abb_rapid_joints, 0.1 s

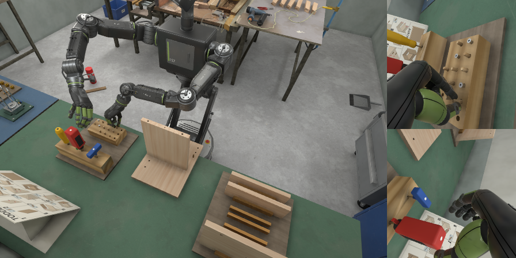R joints 113 43 -117 81 116 -32 -71, 660 -209 1065, 67 -15 -73, 14 99 -8, 68, tips 15 5 125, 21 88 125, 4 88 125, -13 89 121, -28 90 109. L joints 73 -8 -88 74 37 -69 39, 501 -182 880, 19 19 -96, -70 71 0, 0, tips 15 -37 124, 16 -55 125, 7 -44 67, -10 -41 60, -21 -40 54. Torso joints 415. Base. Camera 1030 462 1778, -60 -23 -77, -41 91 6
T_ROB_R: MoveAbsJ [113.4,42.9,-117.4,80.8,116.0,-31.6,-70.7], vmax, fine, tool0;
T_ROB_R: g_MoveTo 67.9;
T_ROB_R: Set_thumb [15.0,5.3,124.7];
T_ROB_R: Set_index [21.4,88.0,125.5];
T_ROB_R: Set_middle [3.9,88.4,125.5];
T_ROB_R: Set_ring [-12.5,88.8,121.3];
T_ROB_R: Set_little [-27.9,90.3,108.9];
T_ROB_L: MoveAbsJ [72.9,-7.9,-88.1,74.3,37.4,-68.6,38.6], vmax, fine, tool0;
T_ROB_L: g_MoveTo 0.0;
T_ROB_L: Set_thumb [15.2,-36.6,124.0];
T_ROB_L: Set_index [16.3,-55.2,125.4];
T_ROB_L: Set_middle [6.7,-44.1,66.9];
T_ROB_L: Set_ring [-10.2,-40.9,59.6];
T_ROB_L: Set_little [-21.2,-40.0,54.1];
Set_torso [414.7];
Set_base [0.0,0.0,0.0];

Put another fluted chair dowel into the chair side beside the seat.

T_ROB_R: g_MoveTo 67.8;
T_ROB_R: Set_thumb [15.7,4.6,124.8];
T_ROB_R: Set_index [21.4,87.9,125.5];
T_ROB_R: Set_middle [3.9,88.7,125.5];
T_ROB_R: Set_ring [-12.5,88.9,121.3];
T_ROB_R: Set_little [-28.0,91.0,108.9];
T_ROB_L: MoveAbsJ [73.1,-7.9,-87.9,74.5,37.6,-68.8,38.6], vmax, fine, tool0;
T_ROB_L: Set_thumb [16.1,-43.6,122.2];
T_ROB_L: Set_index [17.2,-48.3,123.4];
T_ROB_L: Set_middle [6.7,-44.0,66.7];
T_ROB_L: Set_ring [-10.5,-41.2,59.2];
T_ROB_L: Set_little [-20.7,-40.0,54.2];
Set_base [0.0,-0.2,0.0];
